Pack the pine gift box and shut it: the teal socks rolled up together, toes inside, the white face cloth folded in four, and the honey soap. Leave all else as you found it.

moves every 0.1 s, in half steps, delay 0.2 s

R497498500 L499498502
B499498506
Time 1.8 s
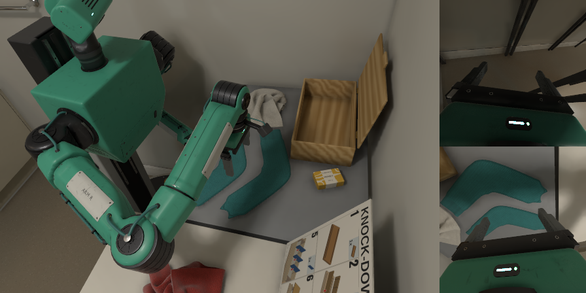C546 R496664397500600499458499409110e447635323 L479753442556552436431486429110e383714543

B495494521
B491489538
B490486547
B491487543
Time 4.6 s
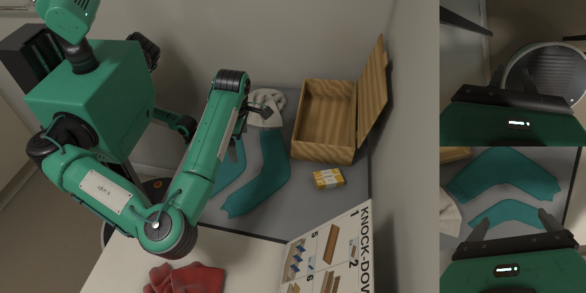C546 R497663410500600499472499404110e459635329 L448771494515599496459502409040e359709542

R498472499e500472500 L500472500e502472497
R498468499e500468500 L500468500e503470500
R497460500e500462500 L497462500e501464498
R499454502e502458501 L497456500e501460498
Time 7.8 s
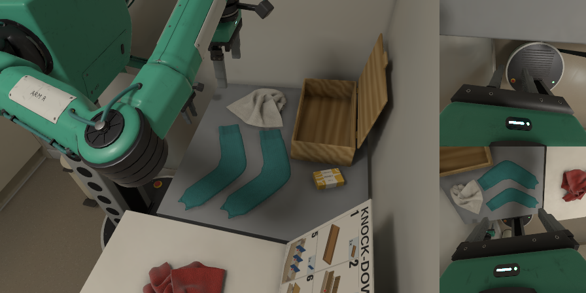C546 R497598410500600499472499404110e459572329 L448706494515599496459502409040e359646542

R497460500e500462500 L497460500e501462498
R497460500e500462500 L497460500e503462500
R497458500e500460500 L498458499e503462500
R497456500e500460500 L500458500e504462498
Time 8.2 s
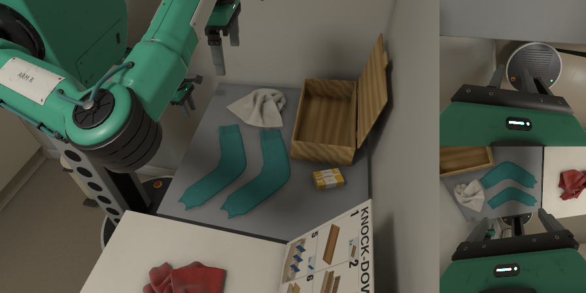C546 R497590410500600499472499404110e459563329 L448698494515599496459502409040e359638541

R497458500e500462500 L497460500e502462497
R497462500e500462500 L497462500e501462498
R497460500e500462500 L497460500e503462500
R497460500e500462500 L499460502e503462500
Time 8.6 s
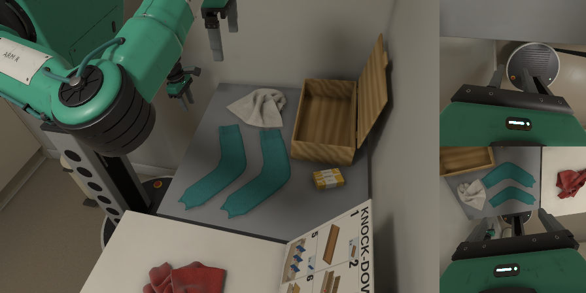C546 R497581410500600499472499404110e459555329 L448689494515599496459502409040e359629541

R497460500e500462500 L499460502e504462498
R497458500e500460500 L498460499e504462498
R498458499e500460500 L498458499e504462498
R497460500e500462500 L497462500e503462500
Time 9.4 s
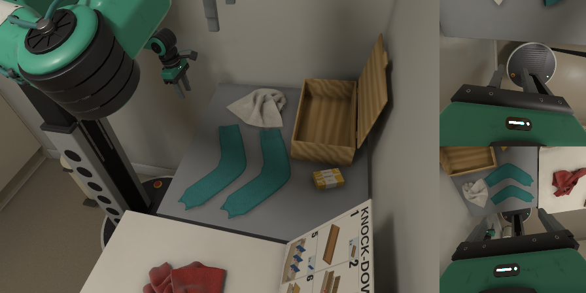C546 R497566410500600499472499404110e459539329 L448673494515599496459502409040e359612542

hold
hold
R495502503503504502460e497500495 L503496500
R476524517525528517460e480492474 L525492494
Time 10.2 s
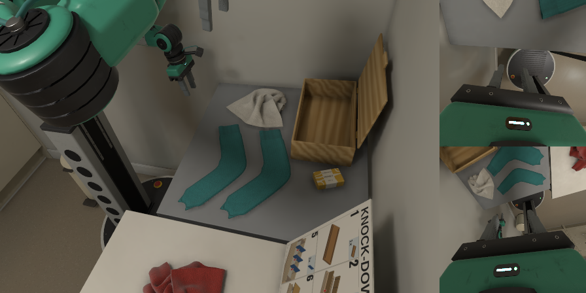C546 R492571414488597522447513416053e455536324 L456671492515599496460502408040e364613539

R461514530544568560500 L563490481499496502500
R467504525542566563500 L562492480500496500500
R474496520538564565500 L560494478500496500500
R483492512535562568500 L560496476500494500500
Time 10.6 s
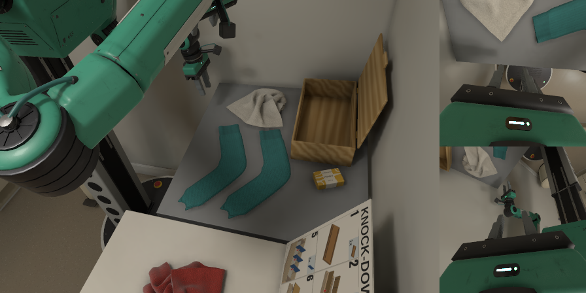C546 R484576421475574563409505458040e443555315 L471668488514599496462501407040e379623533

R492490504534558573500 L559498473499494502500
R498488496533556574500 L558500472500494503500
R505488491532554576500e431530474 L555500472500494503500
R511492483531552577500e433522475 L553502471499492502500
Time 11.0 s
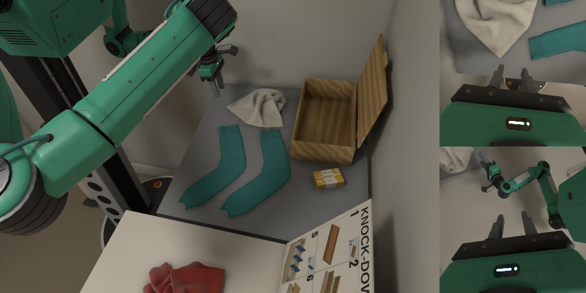C546 R481575423478546586406467494040e429567309 L482668483513599496465501406040e392628526

R517496475532548579500e433520478 L553502471499492502500
R520498468532546579500 L553502471500492503500
R525504461532546579500 L553502471500494503500
R529512454534544580500 L553504471499494502500
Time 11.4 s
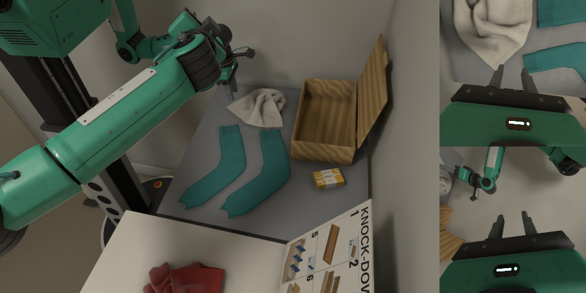C546 R484573418500513599447416511040e415572304 L496669476511599497471500404040e405632518

R528520448534544580500 L551502474499492502500
R527530443534544580500 L532500485
R527538437535544578500
R524546430537544580500
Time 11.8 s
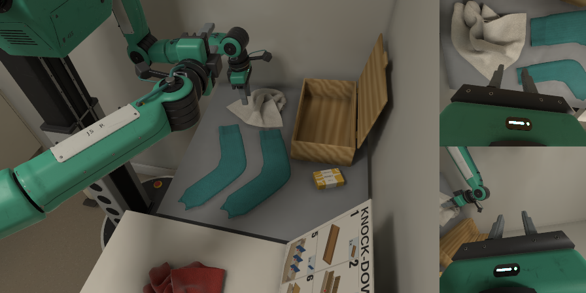C546 R491577407530498595506400496040e400574300 L507670470509600497476499403040e417632510

R518554425538544578500
R512566420538546575500
R509580418536548574500
R511606427536546574500
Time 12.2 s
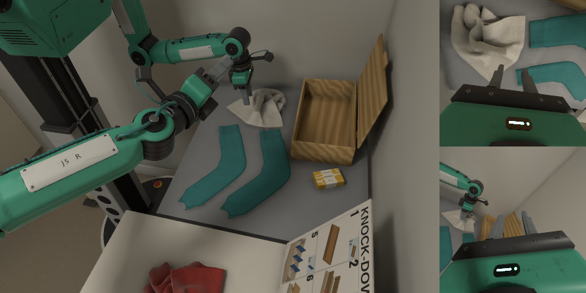C546 R495586393557500582549420466040e387572297 L507670470509600497476499403040e418632509

R513630441536544571500
R507644449534542567500
R496640456529542563500
R490612474524546557500
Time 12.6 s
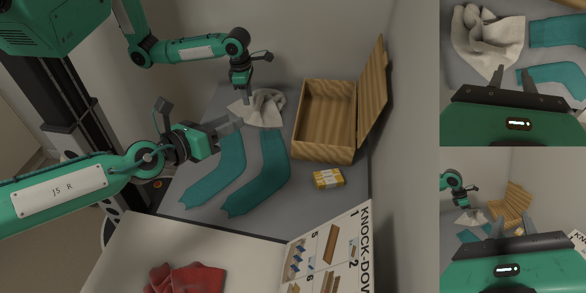C546 R498612376578520559562472427040e378574297 L507670470509600497476499403040e418632509

R488580493518550552500
R489566504513550551500
R491562505513550551500e504570547
R489564504513550551500e515568550
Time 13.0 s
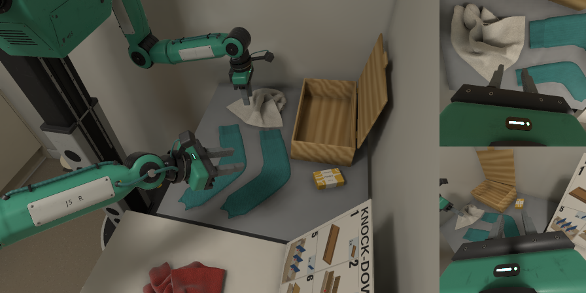C546 R496635371581546537537508408040e375584302 L507670470509600497476499403040e418632509

R485564503513550551500e524562547
R485564503513550551500e536556548
R483564505513550551500e542552551
R482562506513550551500e546548551
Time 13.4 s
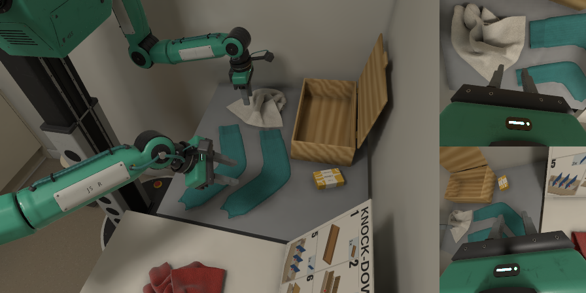C546 R494649371568572515495525403040e377597312 L507670470509600497476499403040e418632509

R480562510513550551500e548544553
R478562508513550551500e549542554
R478560508513550551500e551536555
R479558511513550551500e551532555
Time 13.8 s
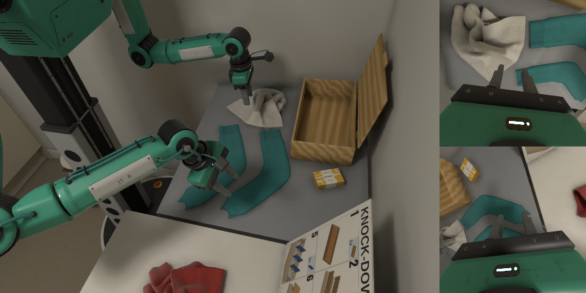C546 R490662373540591503452524416040e386608323 L507670470509600497476499403040e418632509

R480552512514548547500e546526551
R485532509508530529500
hold
hold
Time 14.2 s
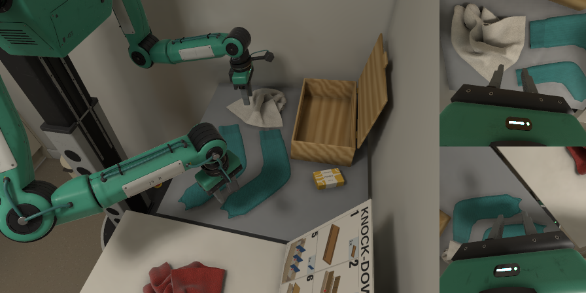C546 R487674375507600504420508440040e396615334 L507670470509600497476499403040e418632509

R497498500500500500500
hold
hold
hold
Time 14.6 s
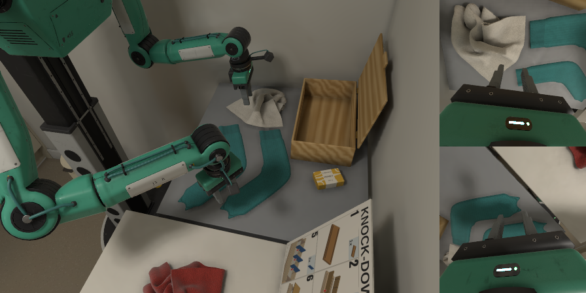C546 R486675375506600504419507442040e397615336 L507670470509600497476499403040e418632509

hold
R499496502
L498498503
hold
L499498502
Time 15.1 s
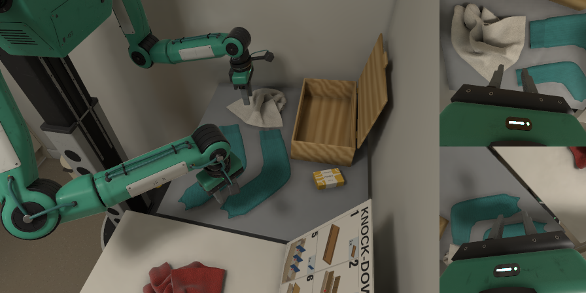C546 R486675375506600504419507442040e397615336 L507670470509600497476499403040e418632509

hold
L500500497
R499498502 L510504485499494502500e520500490
L526510460496488505500e548498484
L544516438494480508500e573494478
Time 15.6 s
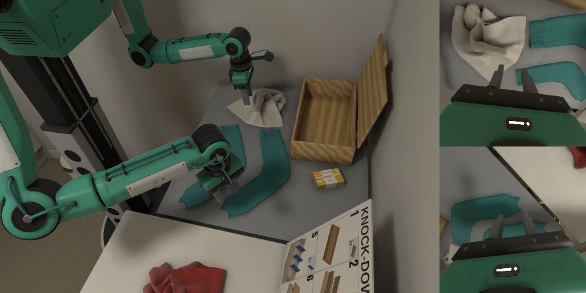C546 R486675375506600504419507442040e397615336 L507670470509600497476499403040e418632509

L554518428493474509500e587486474
L554516428494472511500e591482472
L546510442497474510500e581480475
L531506461498480506500e559484483
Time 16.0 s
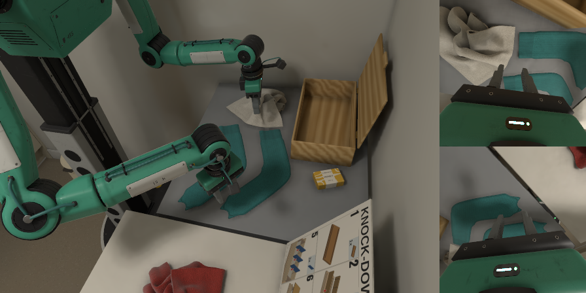C546 R486675375506600504419507442040e397615336 L516673458505600494490495401040e432631505

L516500480498490503500e532490492
hold
hold
hold
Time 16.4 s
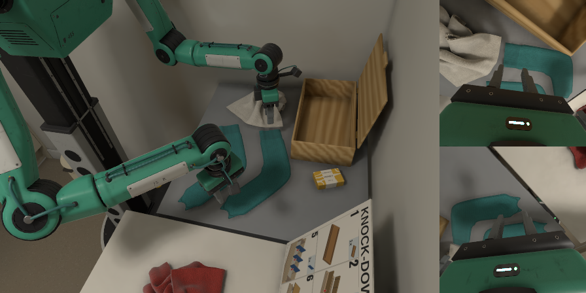C546 R486675375506600504419507441040e397615336 L523675449500600493504493400040e444628501

hold
R499534504 L499534504
R498568506500498500500 L499568507
R495584506 L498584509
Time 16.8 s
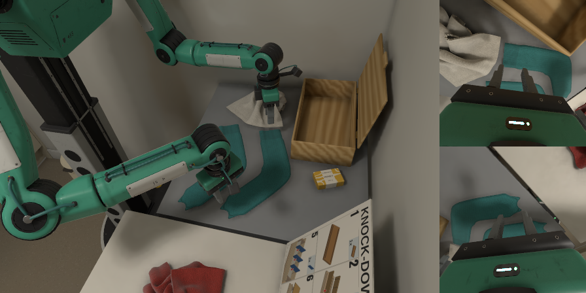C546 R486675375506600504419507442040e397616335 L523675449500600493504493400040e444628501

R496576505 L499576507
R496562505 L499560504
R499542502 L500542503
R499520502 L499520502
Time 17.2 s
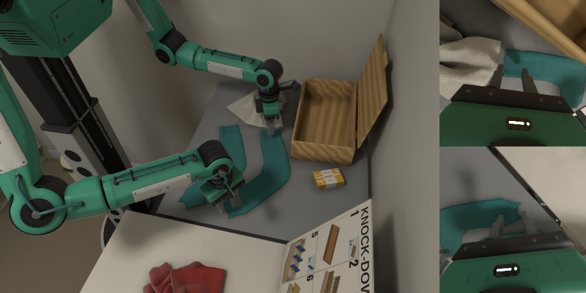C546 R486688376505600504420507441040e397618340 L524689450500600493504493400040e443628501

hold
R499508502500498500500
hold
hold
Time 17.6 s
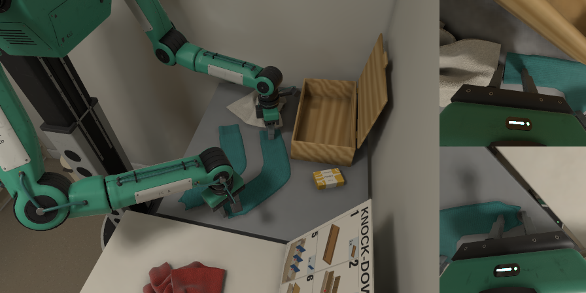C546 R486695376506600504420507441040e397619342 L524695450501600493504493400039e444627500

R503506505501500498460 L498508496498500499490
R507506508 L499508492498500499490
R513504513 L498506483497500500490
R511502509 L499506479497500500490
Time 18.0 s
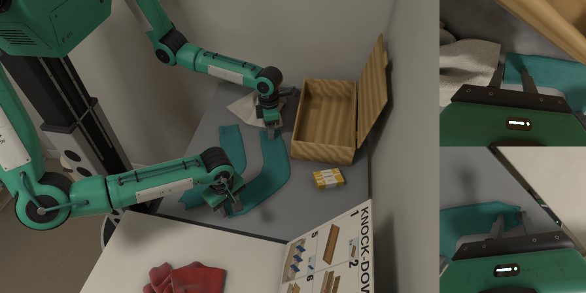C546 R486695376504600503420505440035e398619343 L524695450501600494504494400034e444628500

R509502505 L499504476496500499490
R506502505 L499504482497500500490
R503500505 L496502492500500500492
R499496504 L496498499500500500494
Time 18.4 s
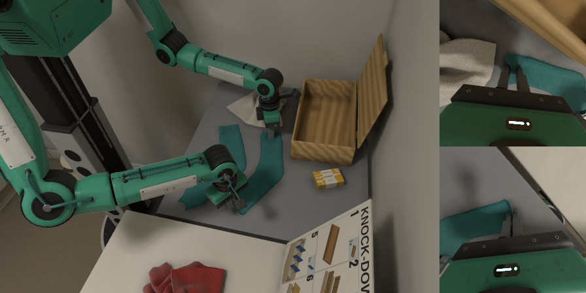C546 R489695378506600504420507440002e400620344 L524696447501600494504494400017e445627498

R493476502 L488478503500498500500
R486452502500498500500e493488477 L482454504
R480430502 L473430502498496499500
R476418501500498500500 L469420501
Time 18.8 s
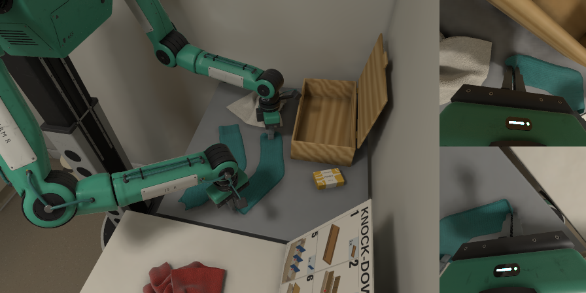C546 R489694378506600504420507440002e399620344 L523694446500600493505493400004e444628498

R475414503 L469414501500496500500
R478416503500498500500 L470416502502496501500
R476426504 L469426504
R474440507499498502500 L467440507500498500500
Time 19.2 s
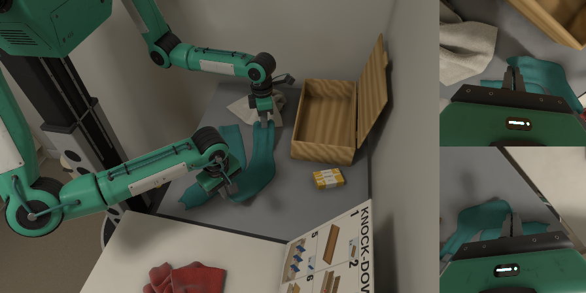C546 R484678379506600504421508439002e396617337 L518678446501600493507493401004e438629500

R466470511 L461468510500498500500
R459498516500498500500 L458498515
R454524520e471504498 L454526520
R453540521e469506501 L453540521
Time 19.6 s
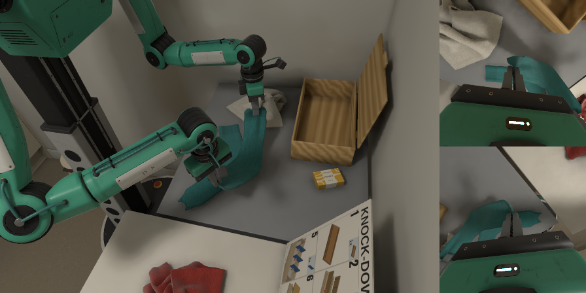C546 R479666380506600504422507438002e393615334 L511666447501600493509493401004e434630501

R456550521e468508505 L453550521499498502500
R456550521 L456552521
R457550519 L458550521500500500500
R460550519 L461550518
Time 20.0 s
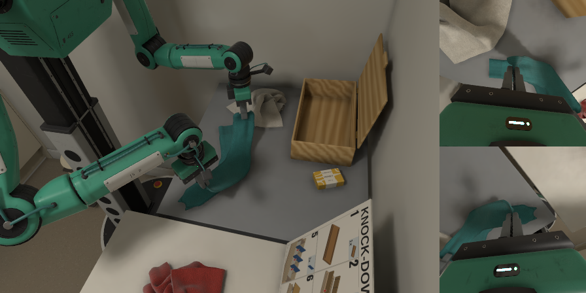C546 R470673384506600504422507438002e385616334 L501674451501600493510493401004e424632506

R464548517 L464548517
R468546515 L466548517
R468546515 L468546515
R469544514 L470544515
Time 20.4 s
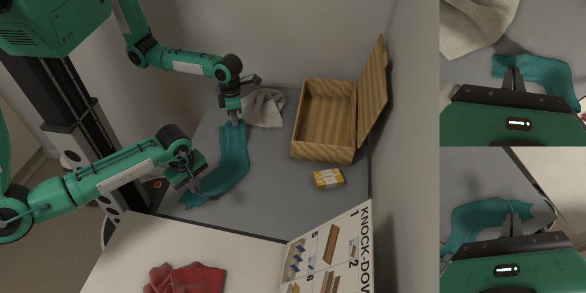C546 R462683387506600504422507438002e378618336 L494683454501600493510493401004e415633510

R481526508 L483526509
hold
hold
hold
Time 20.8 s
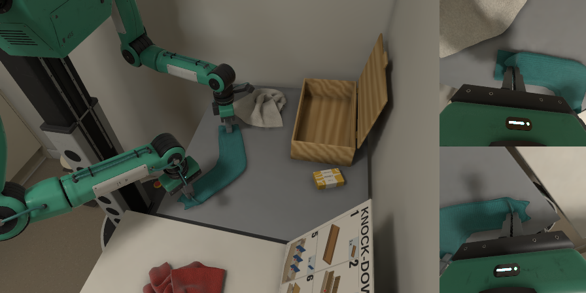C546 R456692390506600504422507438002e374620339 L488693457501600493510493401004e410632513

hold
hold
R499498502500500500540 L498500503500500500536
R499500502500500500540
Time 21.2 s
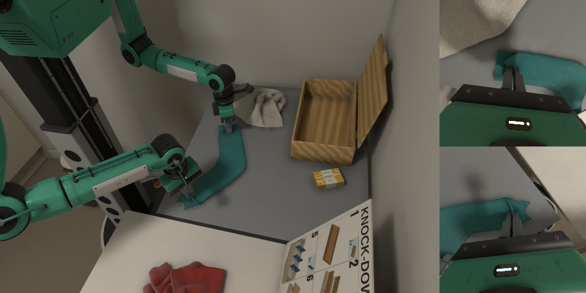C546 R456693390506600505422507438002e374620339 L488693457501600493510493401004e410632513

R499500502500500500540 L499498502
R499498502500500500522
hold
hold
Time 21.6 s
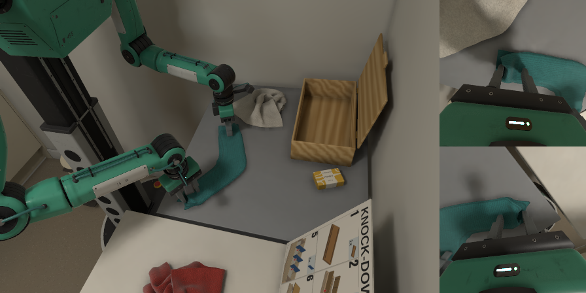C546 R456693390506600505422508438046e374620339 L487693457501600493510493401040e410632513

R495500496 L498500509
R490502487 L496498522
R485504480 L495494532
R485506483 L495486529
R489508489 L497474520
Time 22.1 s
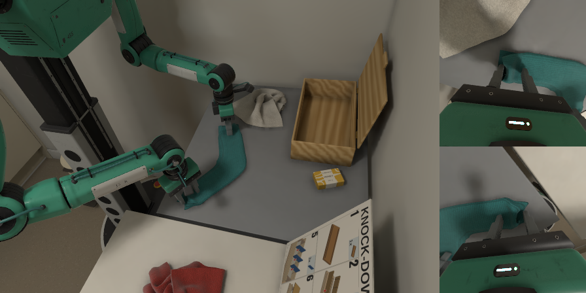C546 R455693389506600505422508438046e373619338 L487693458501600493510493401040e410632514

R494510495 L497462510e503498512
R498508499 L499464504
L500480500
hold
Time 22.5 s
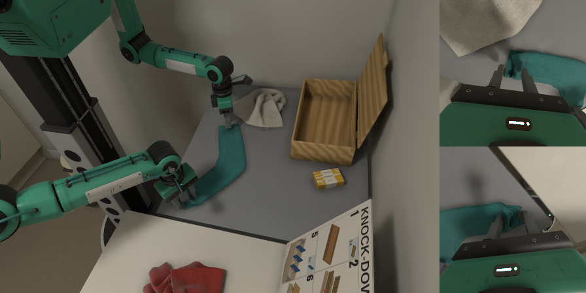C546 R453695386506600505422508438046e371618336 L487688463501600493510493401040e408632518

hold
hold
R499500502500500500460 L527472531503498490500
R500500503499500502460 L552450556508498481500
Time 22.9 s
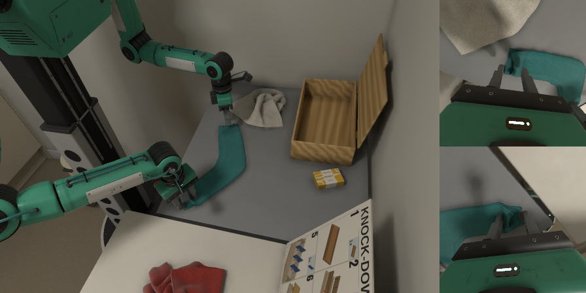C546 R453695386506600505422508438046e371618336 L487686463501600493510493401040e409632518

R500500503499500502460 L543460546507498485500
R500500503500500500490 L515484517
R499500502500500500495
hold
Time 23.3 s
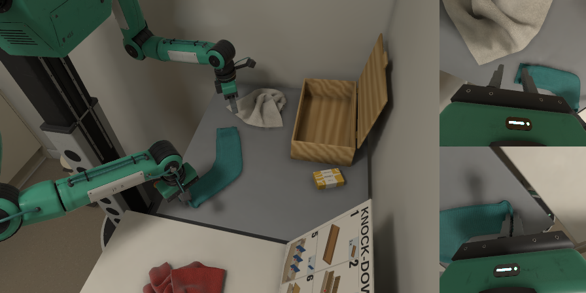C546 R453695386505600504422507438004e372618337 L494679471510599497510496401040e411631523

R499500502
R500498503498500503500 L499500502
R502482504489500514500
R505464507480500525500
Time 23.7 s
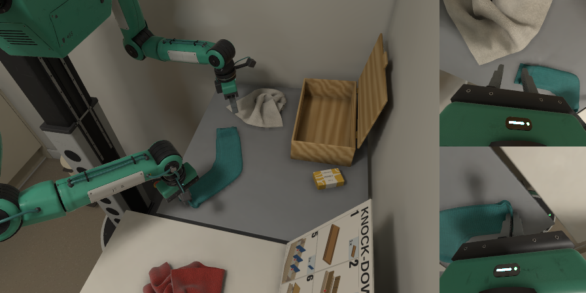C546 R453695386505600505422507438004e372618337 L494679471510599497511496401040e411631523

R515456514472500536500
R526458523468500541500e615518554
R537474531472500536500
R541496535479500527500
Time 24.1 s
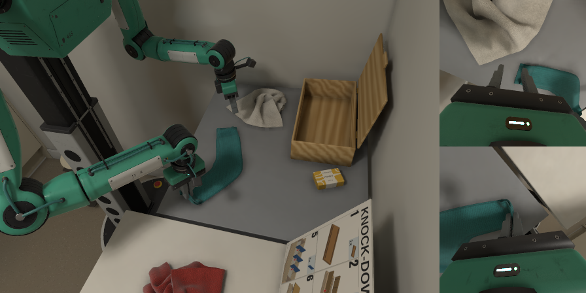C546 R455689387489599492422487438004e383621342 L494679471510599497511496401040e411631523

R543514539489500514500
R546520541495500506500
R548520543
R548516540
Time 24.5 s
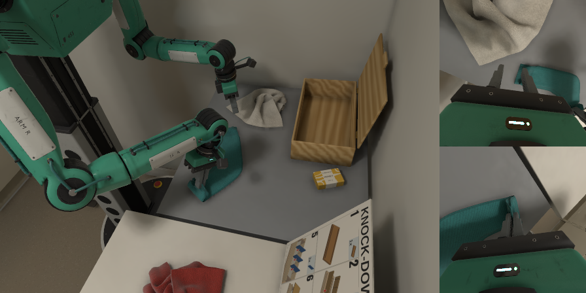C546 R464687394470592476428462443004e403623355 L495679471510599497511496401040e411631523

R531510525
hold
hold
hold
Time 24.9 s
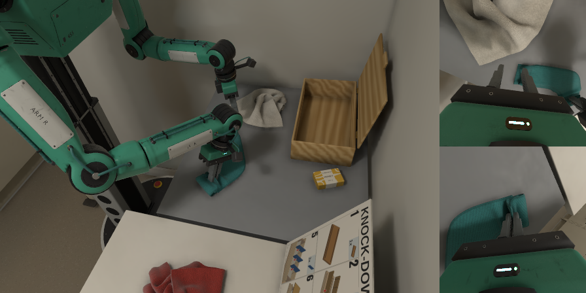C546 R473691402469592476428461443004e413623365 L495679471510599497511496401040e411631523

hold
hold
R497500500
hold
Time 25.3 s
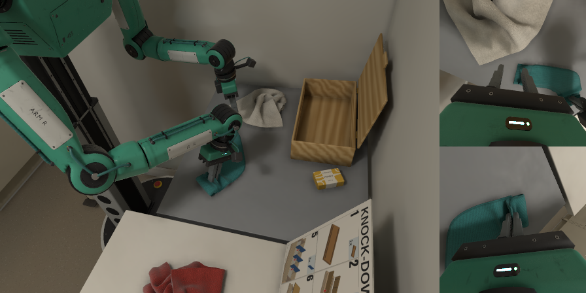C546 R473691402469592476428461443004e413623365 L494679471510599497511496401040e411631523

hold
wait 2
R498500499500500500536 L497498500500500500496
hold
hold
